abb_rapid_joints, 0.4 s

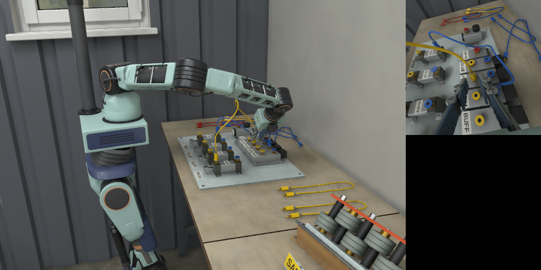R joints 67 81 68 85 -28 63 -94, 545 -73 947, 7 72 -69, 100 -8 2, 28. Torso joints 439. Base. Camera -121 -1340 1454, 31 89 -33, 94 -33 -3
MoveAbsJ [67.2,80.9,68.0,84.5,-27.9,62.6,-94.4], vmax, fine, tool0;
g_MoveTo 27.5;
Set_torso [439.4];
Set_base [0.0,0.0,0.0];

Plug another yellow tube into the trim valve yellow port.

MoveAbsJ [70.3,77.4,71.9,79.1,-25.8,72.8,-95.5], vmax, fine, tool0;
